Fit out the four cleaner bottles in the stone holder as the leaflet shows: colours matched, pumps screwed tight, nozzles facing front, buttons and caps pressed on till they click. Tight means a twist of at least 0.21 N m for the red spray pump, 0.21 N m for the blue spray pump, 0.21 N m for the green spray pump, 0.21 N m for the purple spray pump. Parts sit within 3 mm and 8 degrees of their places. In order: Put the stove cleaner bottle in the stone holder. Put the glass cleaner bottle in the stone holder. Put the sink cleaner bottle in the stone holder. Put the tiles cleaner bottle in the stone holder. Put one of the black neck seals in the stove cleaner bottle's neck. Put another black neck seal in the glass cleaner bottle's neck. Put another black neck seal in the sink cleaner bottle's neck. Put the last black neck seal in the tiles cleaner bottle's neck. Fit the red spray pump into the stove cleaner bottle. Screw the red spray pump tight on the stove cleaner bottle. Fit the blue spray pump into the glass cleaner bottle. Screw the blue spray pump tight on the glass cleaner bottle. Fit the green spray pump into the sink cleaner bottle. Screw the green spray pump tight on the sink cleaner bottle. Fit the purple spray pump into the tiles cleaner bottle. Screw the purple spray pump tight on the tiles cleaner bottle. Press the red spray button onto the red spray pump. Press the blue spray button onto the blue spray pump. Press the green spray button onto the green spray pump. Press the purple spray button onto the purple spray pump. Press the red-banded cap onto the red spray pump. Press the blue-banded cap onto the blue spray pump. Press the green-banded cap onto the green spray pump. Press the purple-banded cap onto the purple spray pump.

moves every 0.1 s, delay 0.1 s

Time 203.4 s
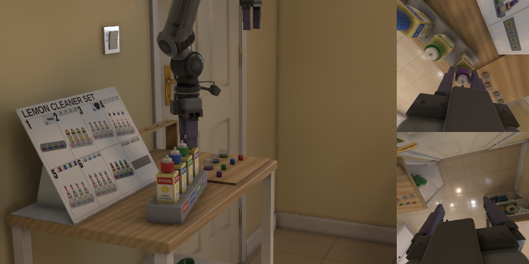C513 R550531841500600500543500590094e614429856 L490600651500600500464500593031e500476600

hold
hold
hold
L500500500501522500500
L500500500501545500500
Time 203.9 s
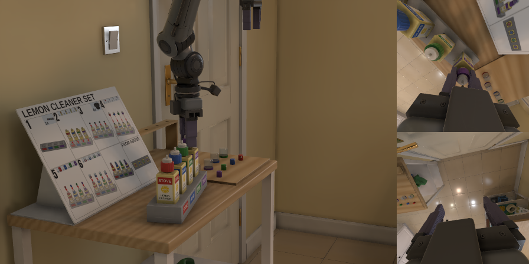C513 R550531841500600500543500590094e614429856 L490600651500600500477500597030e500475599

L500500500500552500500
L500500501500552500500
L500500501500552500500
L500500500501553500500e496497502
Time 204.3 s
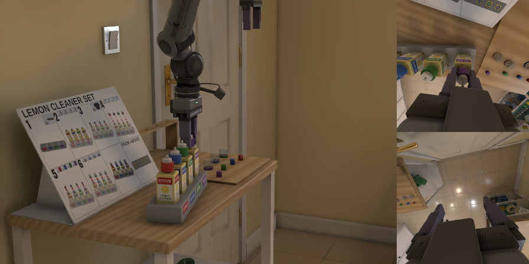C513 R550532841500600500543500590094e614429856 L490600651500600500553500585030e499475600

L500500500501553500500
L500500500500552500500
L500500501500552500500
L500500500500553500500
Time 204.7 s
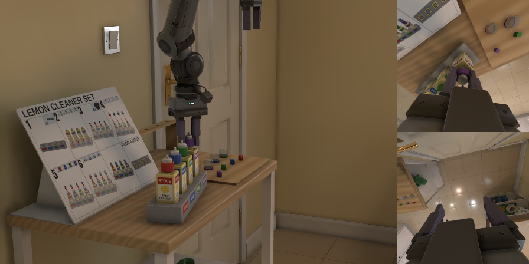C513 R550531841500600500543500590094e614429856 L490600651500600500598500521030e498474601

L500500500501553500500
L500500500501552500500e496497503
L500500500500553500500
L500500500500553500500
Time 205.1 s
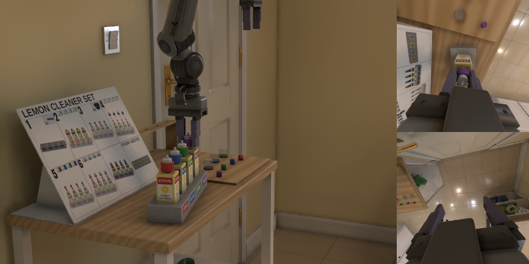C513 R550531841500600500543500590094e614429856 L490600651500600500576500435030e496473601

L500500500500552500500
L500500500500553500500
L500500500500553500500
L500500500500552500500
